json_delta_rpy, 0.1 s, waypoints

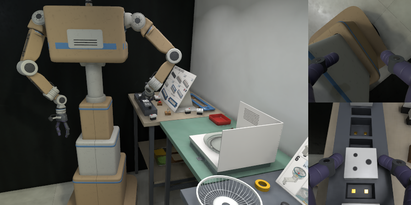R 183 -321 920, 74 18 -65, 24 -97 0, 48, tips 0 -31 145, 0 34 147. L -56 224 757, -18 -2 -98, 53 84 -11, 58, tips 0 38 146, 0 -37 147. Base. Camera -1364 -357 1454, 94 -2 -34, -1 -100 1

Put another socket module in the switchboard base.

{"right": {"position": {"x": -0.4, "y": -0.1, "z": -1.3}, "rotation": {"roll": 0.1, "pitch": 0.0, "yaw": -0.1}, "grip": 0.47, "thumb": {"thumb_x": 0.0, "thumb_y": -7.0, "thumb_z": 1.0}, "index": {"index_x": 0.0, "index_y": 3.0, "index_z": 0.0}}, "left": {"position": {"x": -0.1, "y": -0.4, "z": 0.0}, "grip": 0.47, "thumb": {"thumb_x": 0.0, "thumb_y": 0.6, "thumb_z": -0.5}, "index": {"index_x": 0.0, "index_y": -1.1, "index_z": 0.0}}}
